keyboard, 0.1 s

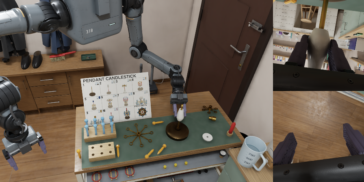R -382 684 456, 0 100 0, 75 0 67, 94. L 263 864 861, 2 50 -87, 100 0 3, 42. Base. Camera 1016, 1 63 78, 100 -2 0

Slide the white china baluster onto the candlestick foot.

L> f16 x8
